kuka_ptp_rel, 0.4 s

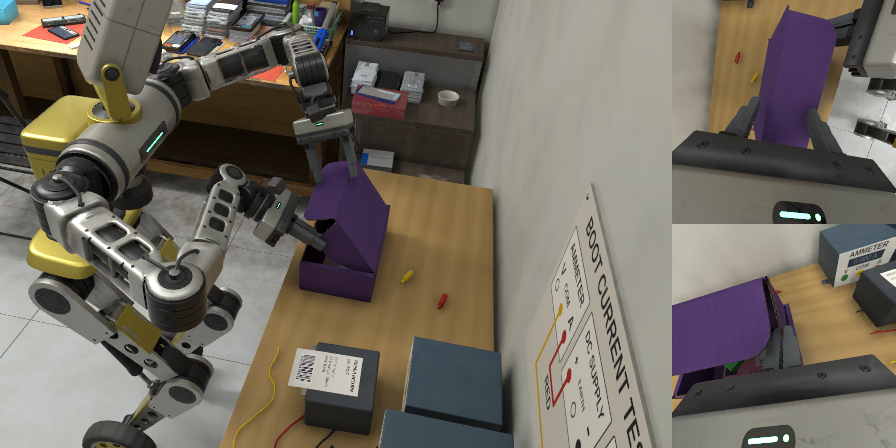R joints 87 33 -91 131 -154 99 97, 471 -86 130, 88 -3 -48, -5 -100 -2, 2. L joints 106 35 -83 103 -86 76 -23, 475 42 205, 35 -35 -87, -93 2 -38, 65. Torso joints 293. Base. Camera 620 -899 878, -11 76 -65, 98 19 5

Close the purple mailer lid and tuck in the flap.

R: GRIP(0.0)
L: PTP_REL {A1 1.22, A2 -0.45, A3 0.95, A4 -0.86, A5 1.33, A6 1.41, A7 -0.17}
L: GRIP(65.5)
